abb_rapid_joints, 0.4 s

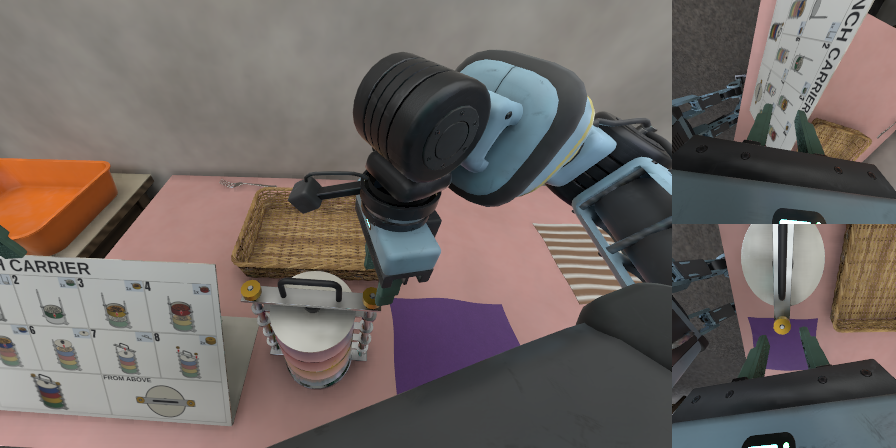R joints 107 36 -65 133 103 -108 16, 322 -134 1079, 0 1 -100, 99 -14 0, 43. L joints 148 54 -111 109 -67 92 -52, 440 279 1132, 0 0 -100, 97 -24 0, 32. Torso joints 453. Base. Head -18 46. Camera 162 -25 1370, 66 -22 -72, -31 -95 0
T_ROB_R: MoveAbsJ [106.9,36.3,-65.3,132.9,102.9,-107.8,16.0], vmax, fine, tool0;
T_ROB_R: g_MoveTo 43.2;
T_ROB_L: MoveAbsJ [148.1,53.7,-111.0,109.1,-66.6,92.5,-52.3], vmax, fine, tool0;
T_ROB_L: g_MoveTo 32.3;
Set_torso [453.5];
Set_base [0.0,0.0,0.0];
Set_head [-18.1,45.9];

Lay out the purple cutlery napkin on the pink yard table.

T_ROB_R: MoveAbsJ [116.3,49.4,-72.3,131.8,107.4,-103.3,5.3], vmax, fine, tool0;
T_ROB_R: g_MoveTo 63.2;
Set_base [0.0,-0.1,0.0];
